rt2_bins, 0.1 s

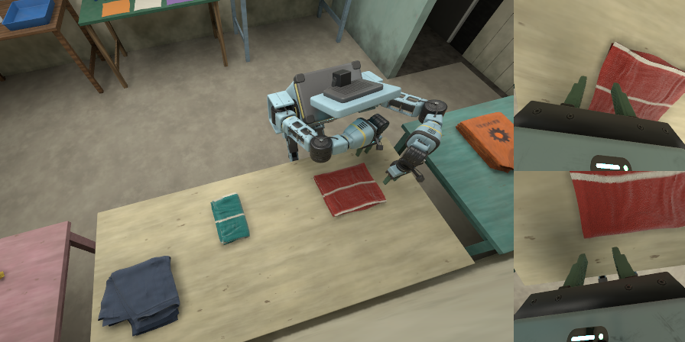R 371 113 905, 8 -7 -99, 11 -99 8, 46. L 564 160 908, 2 -7 -100, 9 -99 7, 46. Base. Camera 935 -596 2000, -49 11 -86, 28 96 -4

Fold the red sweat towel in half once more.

0 127 132 128 127 127 131 148 128 128 127 127 128 131 148 128 128 128
